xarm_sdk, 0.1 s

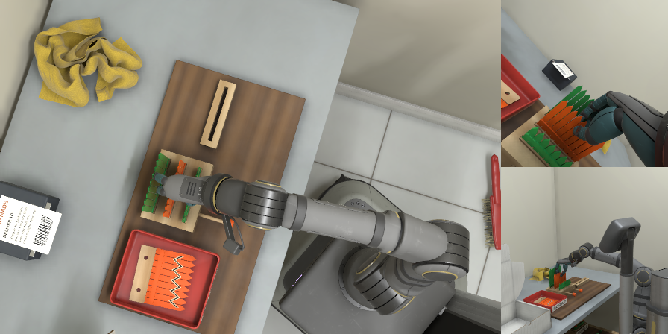R 481 131 114, 28 11 -95, 86 40 30, 6, tips 13 31 104, 18 50 105, 2 50 105. Camera 334 93 1268, 6 -7 -100, -76 -65 0
arm.set_servo_cartesian([481.1, 130.8, 113.8, 162.6, 0.9, 114.8])
arm.set_gripper_position(61)
arm.move_thumb(12.7, 31.4, 103.6)
arm.move_index(17.6, 49.6, 105.0)
arm.move_middle(1.6, 50.2, 104.7)

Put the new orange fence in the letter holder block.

arm.set_servo_cartesian([481.0, 130.9, 114.0, 162.6, 0.9, 114.8])
arm.set_gripper_position(180)
arm.move_thumb(12.7, 24.4, 104.3)
arm.move_index(17.6, 54.4, 105.4)
arm.move_middle(3.2, 53.8, 104.9)
